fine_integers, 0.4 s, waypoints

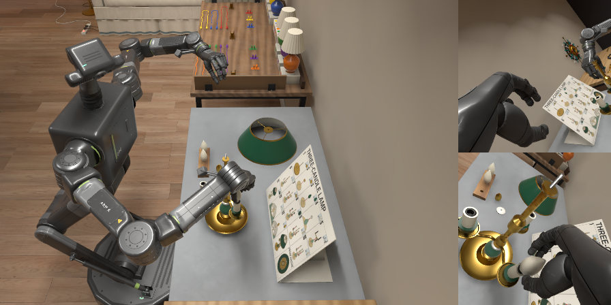R 506 -89 241, -1 0 -100, 14 99 -1, 33, tips 15 23 124, 24 71 126, 6 71 125, -10 41 63, -21 39 59. L 363 373 395, 49 -52 -70, -48 51 -71, 40, tips 15 -19 125, 23 -74 126, 6 -74 125, -10 -40 66, -21 -39 60. Base. Camera 612 -890 1197, -12 72 -69, 99 16 0
50577,-8908,24115,-2167,-31293,75,3341,1489,2251,12439,2376,7128,12578,646,7056,12515,-974,4077,6310,-2114,3863,5891,36321,37324,39545,-9764,24788,-10339,3974,1494,-1937,12469,2329,-7417,12592,631,-7404,12548,-972,-4024,6625,-2103,-3932,5975,0,0,0

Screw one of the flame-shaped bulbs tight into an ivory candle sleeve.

50658,-8823,24064,4411,-31068,-45,3350,1505,2197,12441,2374,7134,12576,649,7070,12518,-971,4067,6566,-2080,3863,5945,36394,37379,39489,-9765,24795,-10341,3974,1507,-1974,12468,2327,-7372,12590,628,-7409,12544,-983,-4076,6550,-2166,-3935,5923,7,-1,1
